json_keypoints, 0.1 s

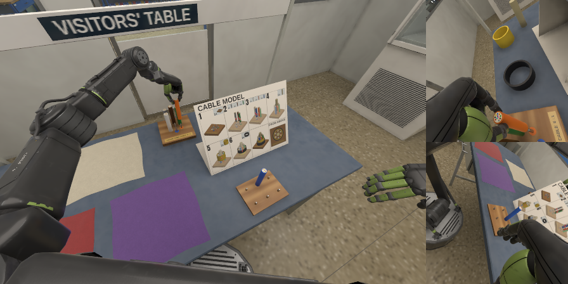R 280 -452 1001, 0 0 -100, 9 100 0, 96, tips 15 -12 123, 21 106 124, 4 106 125, -13 107 122, -28 104 102. L 672 222 992, -1 0 -100, -73 69 1, 6, tips 16 -31 124, 16 -61 125, 7 -45 63, -10 -43 56, -22 -42 51. Base. Head 5 50. Camera 100 5 1405, 64 6 -77, 9 -100 0
{"right": {"points": [280.0, -452.7, 1121.4, 274.6, -510.0, 1001.2, 285.1, -394.4, 1001.7], "thumb": [14.9, -12.0, 123.1], "index": [21.1, 105.7, 124.2], "middle": [4.0, 106.3, 125.3], "ring": [-12.5, 106.7, 121.6], "little": [-28.1, 104.4, 102.2]}, "left": {"points": [673.4, 221.1, 1112.2, 662.2, 230.6, 992.4, 681.3, 212.5, 992.1], "thumb": [16.1, -31.4, 124.0], "index": [15.9, -60.5, 125.2], "middle": [6.9, -44.8, 62.9], "ring": [-10.2, -43.1, 55.9], "little": [-21.7, -41.6, 50.9]}, "base": [0.0, 0.0, 0.000], "head": [0.087, 0.872]}

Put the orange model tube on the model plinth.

{"right": {"points": [280.0, -452.6, 1121.3, 274.6, -510.0, 1001.1, 285.2, -394.5, 1001.4]}, "left": {"points": [673.4, 221.1, 1096.5, 664.6, 228.4, 976.6, 679.2, 214.7, 976.4], "thumb": [18.1, -47.5, 118.9], "index": [18.5, -45.4, 120.1], "middle": [6.8, -44.8, 62.9], "ring": [-10.3, -43.4, 55.7], "little": [-21.0, -40.8, 51.6]}, "base": [-0.1, 0.0, 0.000], "head": [0.086, 0.872]}
